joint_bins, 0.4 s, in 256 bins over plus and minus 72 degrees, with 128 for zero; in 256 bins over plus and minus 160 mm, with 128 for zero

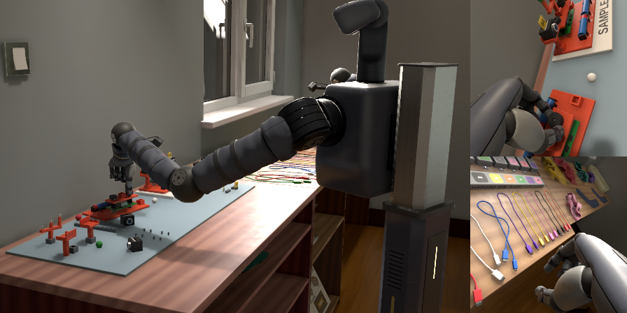R joints 64 66 -45 93 47 -92 49, 571 -498 211, -4 -8 -100, 81 -59 1, 13, tips 15 27 124, 15 66 126, 7 44 74, -10 40 66, -22 39 60. L joints 50 31 -17 64 50 -76 -26, 687 339 72, 0 1 -100, -89 45 1, 7, tips 20 -31 124, 15 -62 126, 6 -44 70, -10 -40 62, -21 -39 56. Torso joints 609. Base. Camera -815 1218 551, 73 -65 -21, -66 -75 2

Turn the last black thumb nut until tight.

128 128 128 128 128 128 128 32 128 128 128 128 128 128 128 128 128 128 128 128 128 128 128 131 128 128 122 134 126 116 0 126 128 128 128 128 128 128 128 125 128 127 125 128 128 127 128 128 128 128
